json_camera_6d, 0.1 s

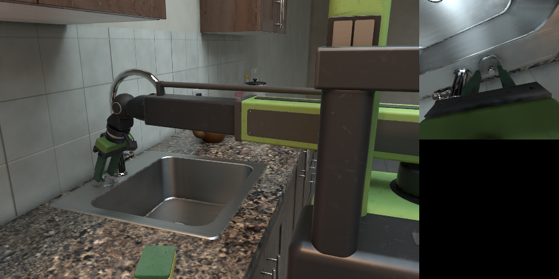R -338 111 1089, -37 81 45, -49 24 -84, 46. Camera 597, -2 -96 -27
{"arm": {"position": [-0.338, 0.111, 1.089], "rotation": [0.788, 0.535, -0.306, -0.491, 0.244, -0.836], "gripper": 0.046}}

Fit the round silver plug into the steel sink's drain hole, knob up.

{"arm": {"position": [-0.339, 0.112, 1.086], "rotation": [0.788, 0.534, -0.307, -0.491, 0.244, -0.836], "gripper": 0.046}}
